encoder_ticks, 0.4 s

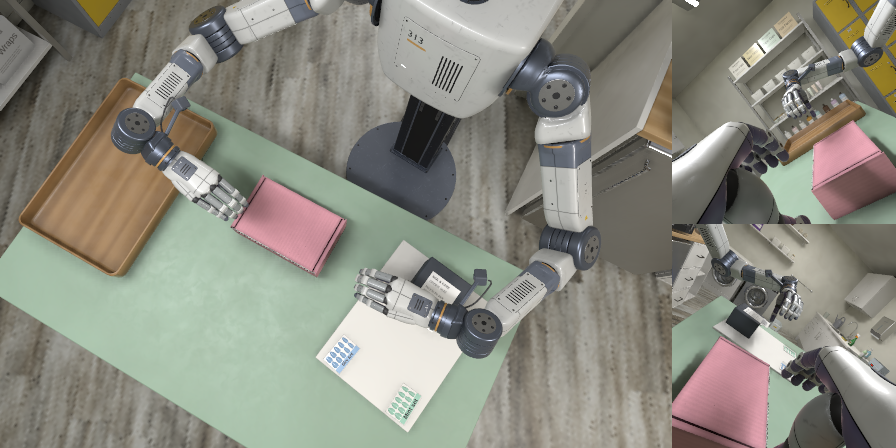R joints 52 47 -34 79 117 -86 -64, 559 -227 175, -1 42 -91, 4 91 42, 82, tips 15 -2 125, 21 95 126, 4 95 126, -13 96 122, -27 95 107. L joints 35 42 -24 94 117 -67 -60, 538 142 171, 9 -64 -76, -13 75 -65, 62, tips 15 -9 125, 21 -85 125, 4 -86 125, -12 -85 121, -27 -87 109. Torso joints 702. Base. Camera 650 124 1055, -19 -13 -97, -56 83 -1
2639,2578,1666,2949,3376,1072,1315,82,15,-2,125,21,95,126,4,95,126,-13,96,122,-27,95,107,2448,2527,1775,3120,3381,1287,1366,62,15,-9,125,21,-85,125,4,-86,125,-12,-85,121,-27,-87,109,702,0,0,2048

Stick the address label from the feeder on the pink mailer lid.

2640,2577,1665,2948,3376,1071,1315,82,15,-2,125,21,95,126,4,95,126,-13,96,122,-28,97,107,2387,2566,1893,2968,3540,1131,1201,50,15,-13,125,21,-78,125,4,-78,125,-12,-78,121,-27,-81,109,701,0,0,2048
